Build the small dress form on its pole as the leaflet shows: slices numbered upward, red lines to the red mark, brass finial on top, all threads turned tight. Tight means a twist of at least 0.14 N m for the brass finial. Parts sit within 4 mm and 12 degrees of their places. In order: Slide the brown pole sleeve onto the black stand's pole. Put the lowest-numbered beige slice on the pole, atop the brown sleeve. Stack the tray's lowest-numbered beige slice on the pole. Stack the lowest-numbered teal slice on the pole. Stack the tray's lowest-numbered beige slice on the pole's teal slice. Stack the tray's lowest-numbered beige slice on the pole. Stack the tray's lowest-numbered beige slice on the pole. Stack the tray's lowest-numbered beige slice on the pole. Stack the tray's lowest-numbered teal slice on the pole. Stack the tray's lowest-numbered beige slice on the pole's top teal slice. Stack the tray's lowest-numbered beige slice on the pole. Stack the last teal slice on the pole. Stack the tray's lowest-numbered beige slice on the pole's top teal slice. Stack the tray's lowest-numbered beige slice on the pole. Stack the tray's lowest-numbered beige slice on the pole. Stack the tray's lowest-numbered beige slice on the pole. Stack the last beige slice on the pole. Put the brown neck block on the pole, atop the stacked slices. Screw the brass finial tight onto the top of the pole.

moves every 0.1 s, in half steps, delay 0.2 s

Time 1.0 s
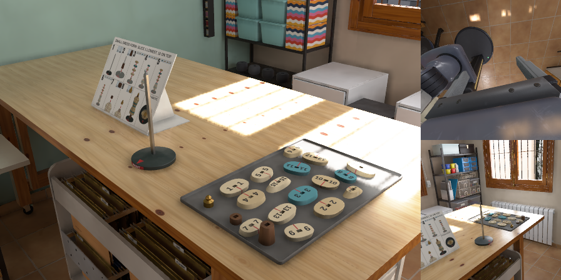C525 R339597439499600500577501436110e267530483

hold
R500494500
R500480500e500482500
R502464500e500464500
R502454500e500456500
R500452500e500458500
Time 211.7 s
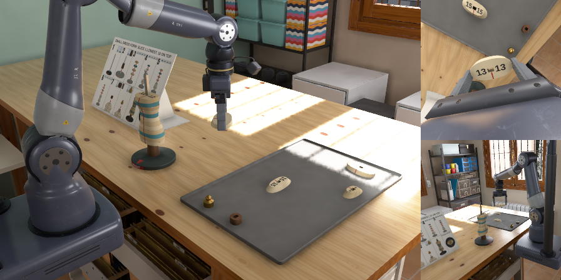C525 R496607517500600499503499400088e426516479

R411428575502452502500
R407434575500454502500
R405440577500456502500
R403452581500460502500
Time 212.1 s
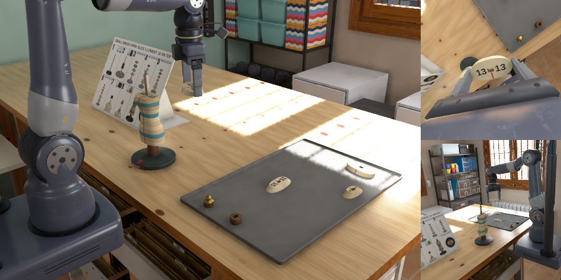C525 R475589536500600499543499410088e416514477

R405466583502464502500
R420488573502470502500
R440506558500478502500
R459514543500486500500
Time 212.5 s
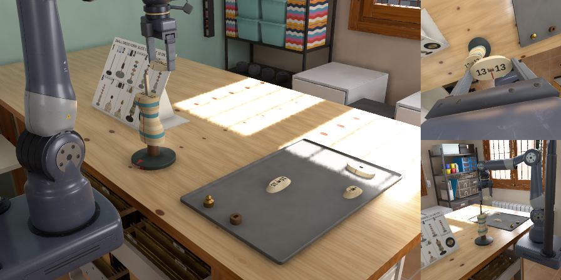C525 R457582551500600499564499423088e414514479

R473514527502492500500
R486510514
R494506506500498502500
R498502502500498500500
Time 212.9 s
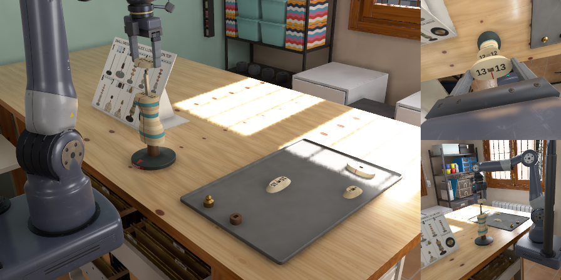C525 R449585559500600499571499429088e414515483

hold
hold
hold
hold
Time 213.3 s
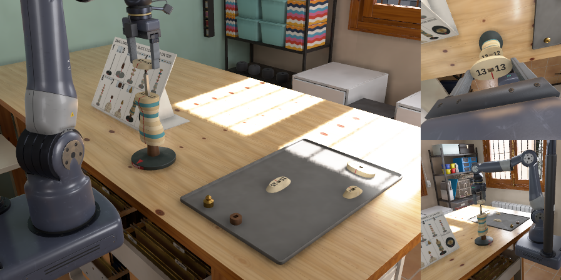C525 R448585560500600499571499430088e414515483

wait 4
R502500498
hold
hold
hold
R500502496
R498506496500498500500
R498508496500496500500
R500510498
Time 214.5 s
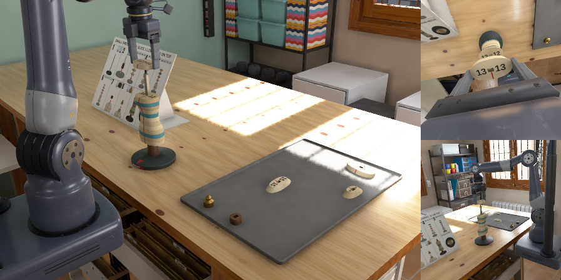C525 R448586560500600499572499430088e414515483

R502510498
R500510498
R500510498
R500510498
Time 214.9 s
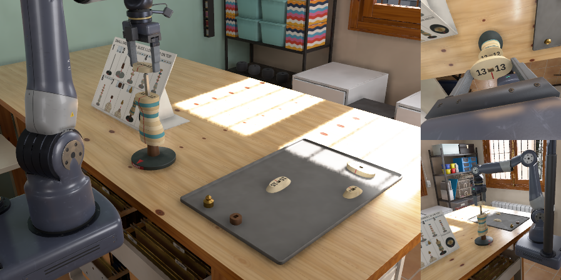C525 R448588560500600499573499431088e414515483

R500510498
R500510498
R500510498
R502510498
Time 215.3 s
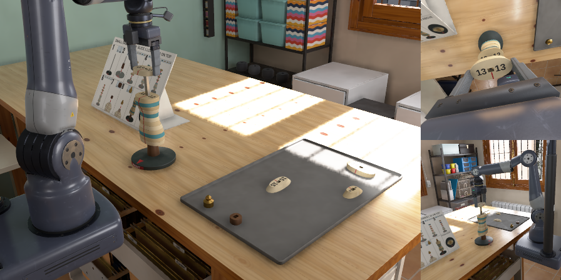C525 R448591560500600499573499431088e414515484

R502508498
hold
hold
R500516496
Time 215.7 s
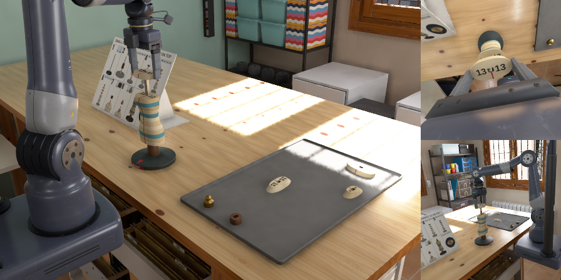C525 R448593560500600499573499431088e415515484

R500534496
R500550498
R500558498
R500544498
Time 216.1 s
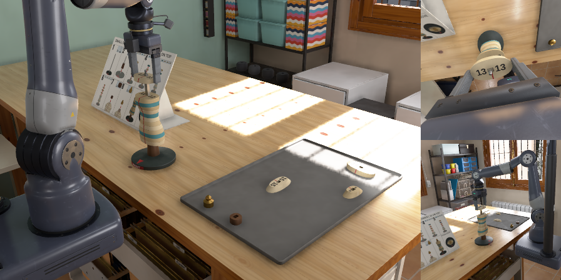C525 R448598559500600499573499431088e415515486

R500524498
R500510498
R502504498
R500502498
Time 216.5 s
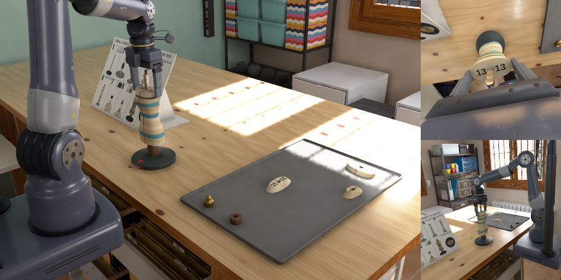C525 R448607559500600499573499431088e416516488

R500500498
hold
hold
R500500498500500500515
hold
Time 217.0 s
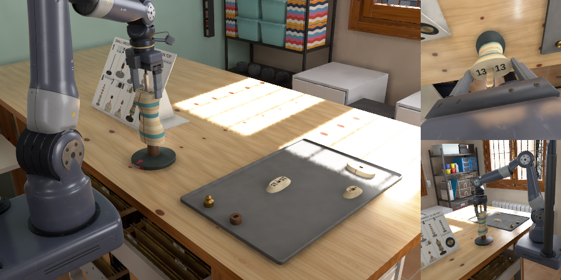C525 R448607559500600499573499431088e416516488

hold
hold
R500492498
R500480498
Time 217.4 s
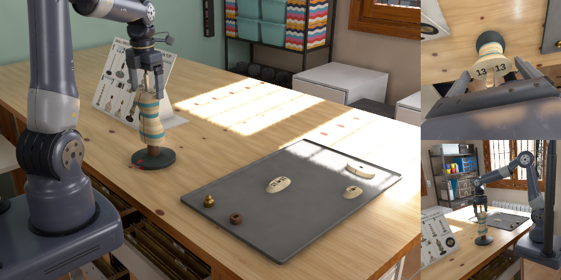C525 R448607559500600499573499431103e416516488

R500466498
R502454498
R520450503
R550452510
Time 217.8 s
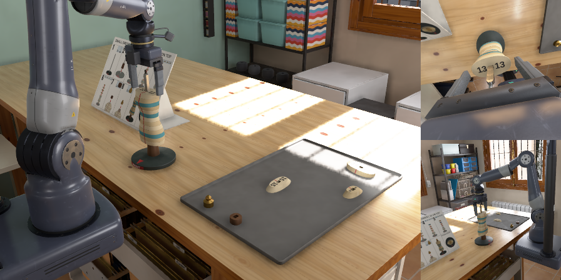C525 R448602559500600499573499431103e415515486

R586466511500500502503
R616486504
R630506492500502500500
R631520482500502498500
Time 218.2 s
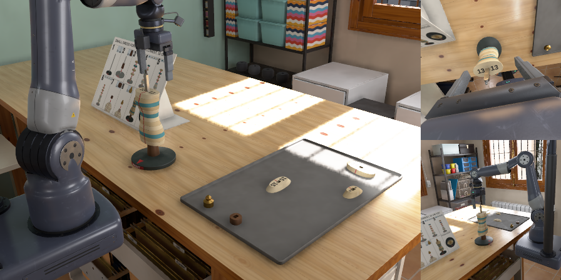C525 R462593562499600499573500431107e422518491

R629532474502504496500
R627540468504504494500
R625542464504506494500
R621544464506506492500
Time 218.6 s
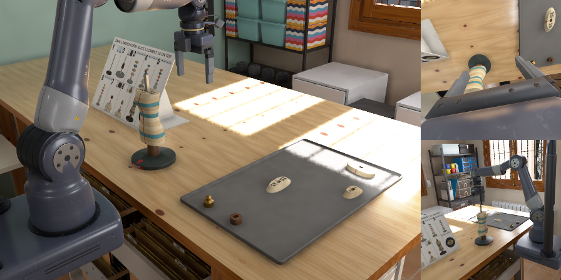C525 R490599558500600500571500430106e436523497

R623548464508506490500
R621546462508506488500
R621548462510506486500
R621548462513506484500
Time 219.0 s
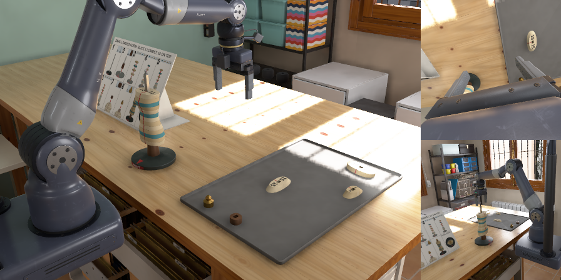C525 R521610549506600506567500426106e450530498

R621546464515506482500
R621544466515506480500
R621544468515508478500
R621544470517508477500
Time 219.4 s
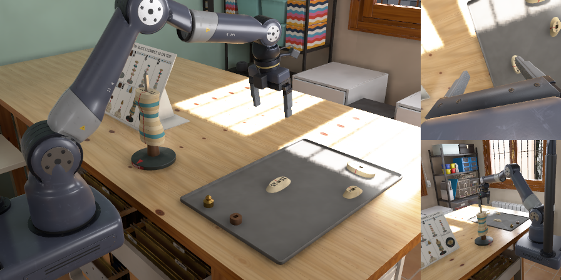C525 R544619542516598514565501424106e464539496

R623544472519506475500
R623544474519506475500
R623546478519506475500
R623550482517506475500
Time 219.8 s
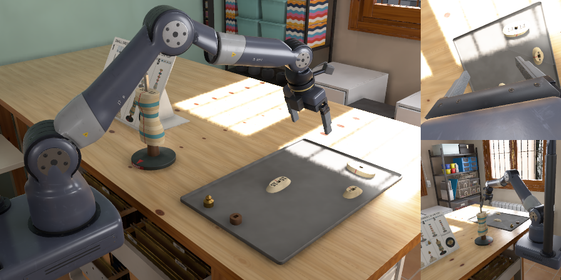C525 R571629536532591525561500420106e478553493

R606552488515504476500
R582550493513504482500
R554542498510504486500
R528534501506502490500
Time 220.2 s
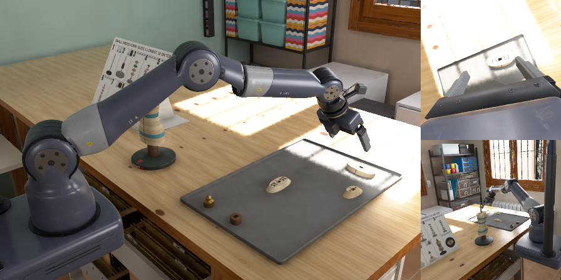C525 R596641532547582533558500418106e490574490

R512524502
R502514500502500496500
R500506500
hold
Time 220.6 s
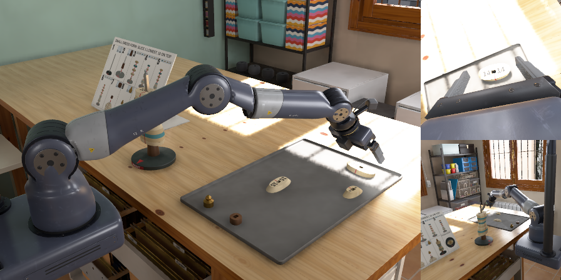C525 R602648532552578536557500418106e492580490

hold
hold
hold
hold
hold
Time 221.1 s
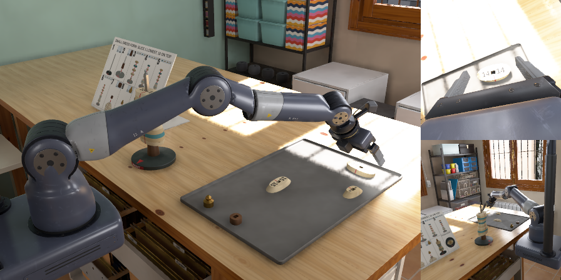C525 R602649532552577536557500418106e492580490

hold
hold
R496498500
R494496502
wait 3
R498518500
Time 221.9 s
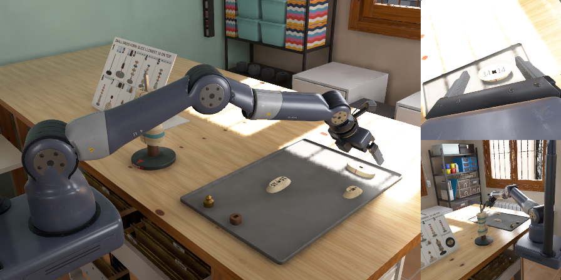C525 R602648533552577536557500418106e492579490

R498534500
R498540500
R498534500
R498526500
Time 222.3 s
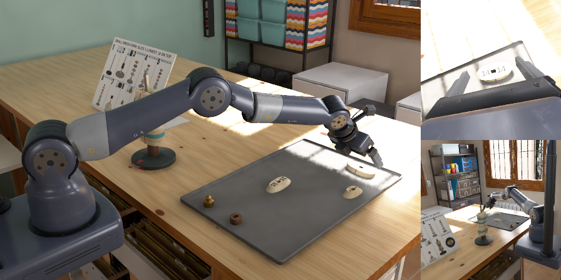C525 R602653533552577536557500418106e493583490

R498514500500500500480
R498506500
hold
hold
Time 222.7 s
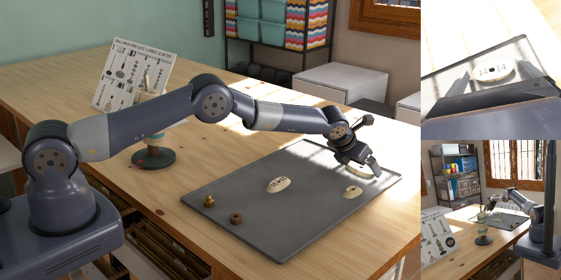C525 R601659533552577536557500418101e494585491

hold
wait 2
R498486498
R498474498
R498460500
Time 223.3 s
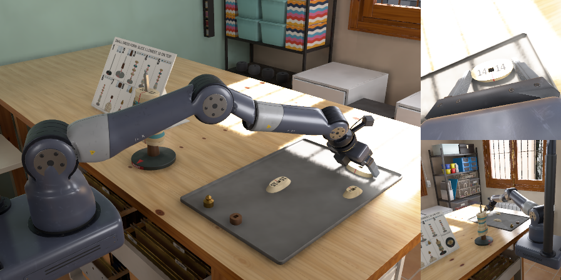C525 R601658533552577536557500418093e493585491

R494452502
R474442507498498502500
R449438516496498504500
R425428526496498506500
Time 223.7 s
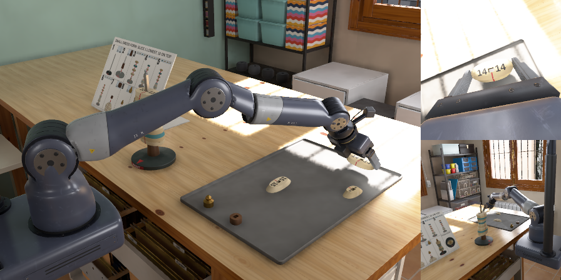C525 R601650533552578536557500418093e491577491

R407426529496498508500
R399426529494496508500
R397430529494496510500
R393432528494496510500
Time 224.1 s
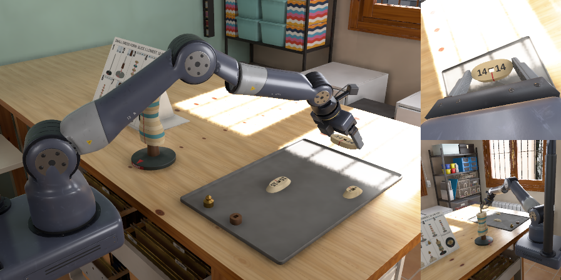C525 R584635539548581534558500419093e479554493

R393438528494494508500
R391440526496494506500
R391442524496496506500
R389442524498496506500
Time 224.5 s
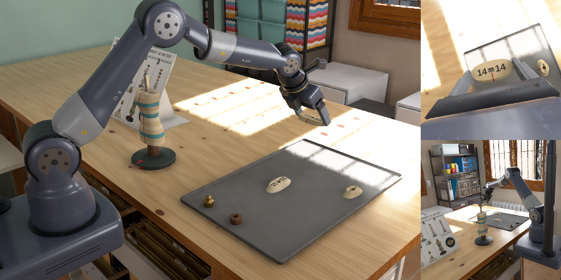C525 R561620545543585532561499421093e462536493

R387444524498494504500
R385446522498494502500
R385448520500494502500
R383448518502494500500
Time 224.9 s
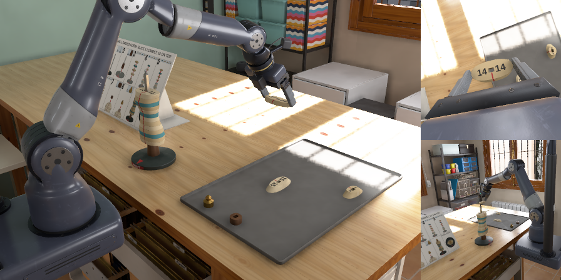C525 R534607551539586532564499423093e444524490

R383450516502494498500
R383452514504496498500
R384452512504496496500
R384454512504494496500
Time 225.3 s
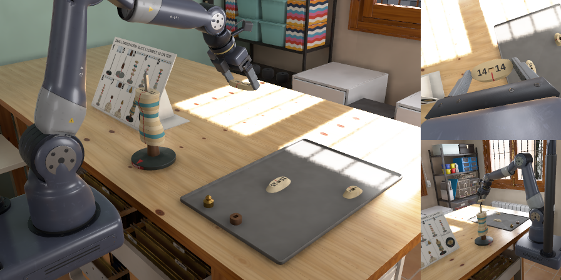C525 R511597554539585535567499426093e424516482

R382454512506494496500
R382458510506496494500
R382462510506496494500
R380468512508496494500
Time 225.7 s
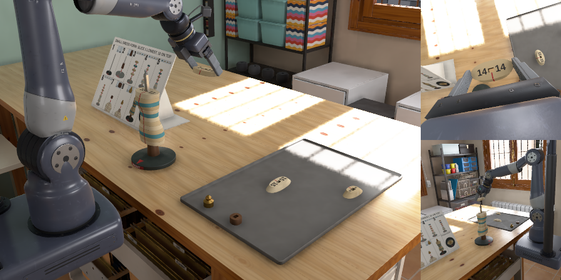C525 R486587557542582539569499428093e408513469

R382476510508496494500
R400492509
R422504509502498500500
R450510510
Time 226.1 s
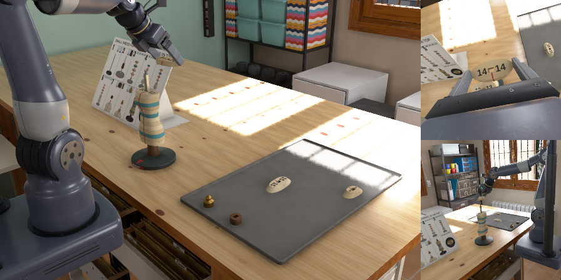C525 R460581559545577545571499430093e403514456

R468512505
R482510503
R492504502
R496502500
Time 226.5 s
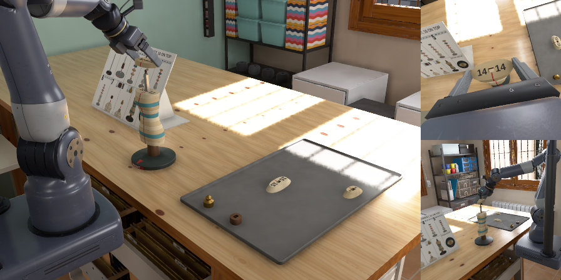C525 R449583560545577545571499430093e404514455

hold
hold
hold
hold
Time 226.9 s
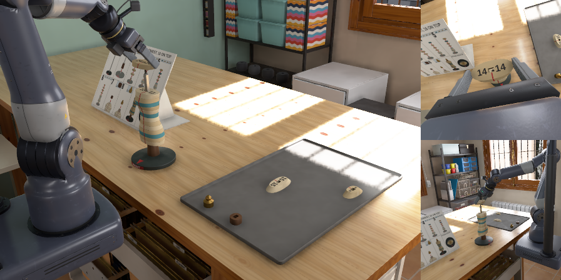C525 R449584561545577545572499430093e404514455

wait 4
R504500498
hold
hold
hold
R500502500
R500506500
R502510500
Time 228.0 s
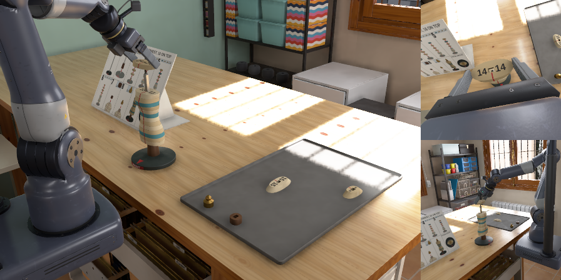C525 R449584561545577545572499430093e404514455

R502512498
R500510498
R500510498
R502510500
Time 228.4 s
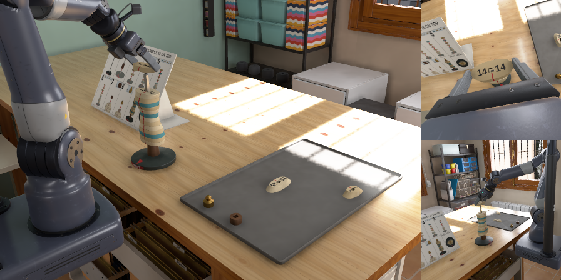C525 R449586561545577545572499430093e404514456

R502510500
R500512498
R500512498
R500510498
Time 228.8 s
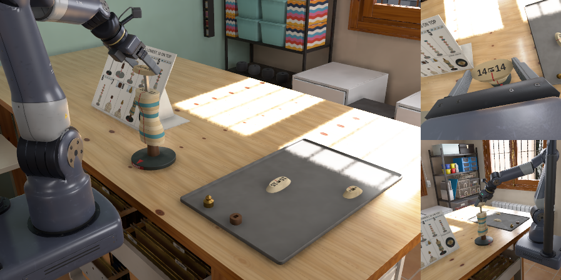C525 R449589561545577545572499430093e405514457

R502510498
R502508498
R500504500
hold
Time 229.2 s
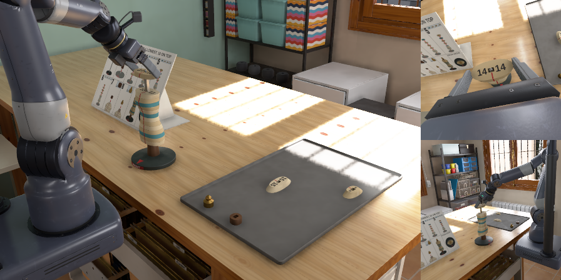C525 R449591561545577545572499430093e405514458

hold
hold
R502512498
R502526498
R500538498
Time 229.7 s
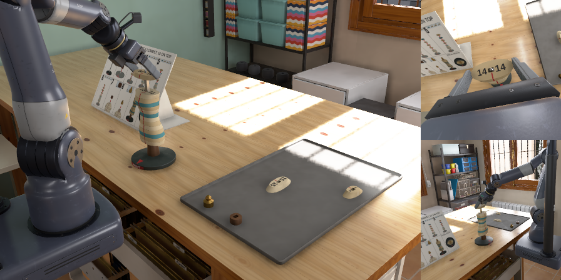C525 R449593561545577545572499430093e405514458

R500542498
R500534500
R500522498
R500512498
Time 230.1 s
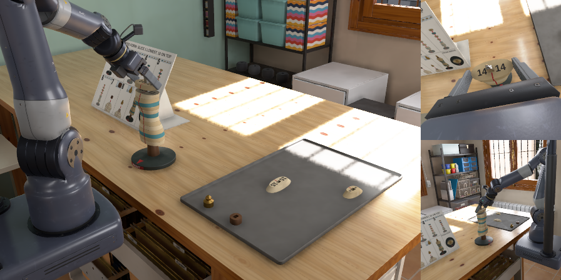C525 R449601561545577545572499430093e406513462

R502504498
hold
hold
hold
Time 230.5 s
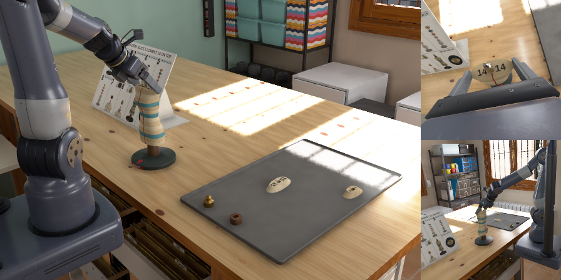C525 R449602561545577545572500430093e406513463

R500500500500500498515
hold
hold
R502500498
R500496496
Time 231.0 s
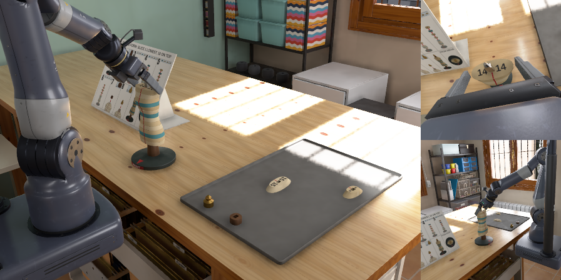C525 R449602561545577545572499430108e406513463

R496488492
R488480486
R479474477
R483476459496500506500
